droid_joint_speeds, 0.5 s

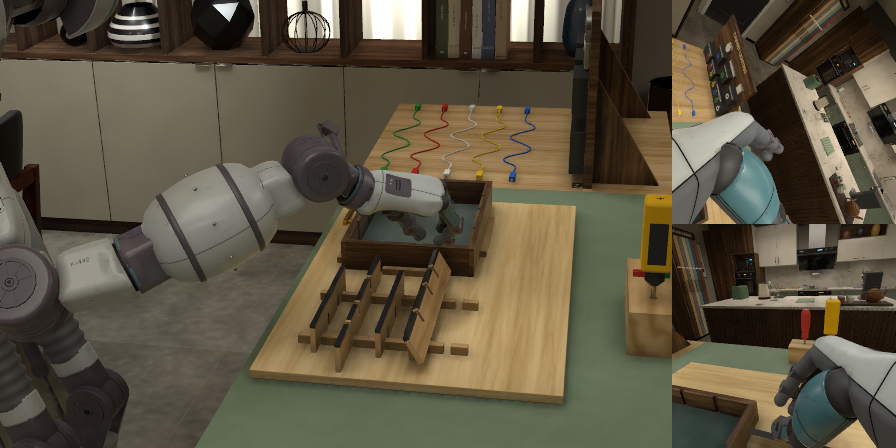R joints 53 29 -36 98 -134 53 -138, 794 -28 130, 7 59 -80, 98 9 16, 13, tips 21 41 153, 30 76 156, 6 73 155. L joints 2 144 39 127 -113 55 20, 678 141 656, 84 -49 -21, -39 -83 40, 119, tips 21 14 152, 30 -130 154, 6 -130 154. Torso joints 524. Camera 1195 -1586 807, -31 87 -38, 95 32 -3

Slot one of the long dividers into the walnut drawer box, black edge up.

[-0.28, -0.05, 0.00, 0.21, -0.67, -0.39, 0.03, 0.85, 0.002, 0.001, 0.000, 0.000, 0.000, -0.003, 0.000, 0.000, 0.000, 0.00, 0.00, 0.00, 0.00, 0.00, 0.00, 0.00, 0.00, 0.000, 0.000, 0.000, 0.000, 0.000, 0.000, 0.000, 0.000, 0.000, 0.000]
